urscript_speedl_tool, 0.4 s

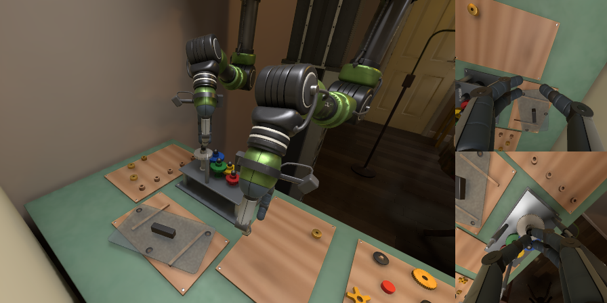R -48 295 528, 0 100 0, -12 0 99, 0, tips 0 -8 146, 12 9 147, -12 9 147. L 62 308 260, 0 100 0, -46 0 -89, 26, tips 0 22 145, 12 -21 147, -12 -21 147. Base. Camera 459, 3 53 85, 100 -6 0

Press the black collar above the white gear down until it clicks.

speedl(in_tool([0.000, 0.003, 0.025, 0.00, 0.00, 0.00]), a=5) # right
rq_move(255) # right
set_thumb([0.000, 0.016, -0.008]) # right
set_index([0.000, -0.010, -0.005]) # right
set_middle([0.000, -0.010, -0.005]) # right
speedl(in_tool([0.000, 0.000, 0.000, 0.00, 0.00, 0.00]), a=5) # left
rq_move(202) # left
set_thumb([0.000, 0.000, 0.000]) # left
set_index([0.000, 0.000, 0.000]) # left
set_middle([0.000, 0.000, 0.000]) # left
set_base([0.000, 0.000, 0.000])
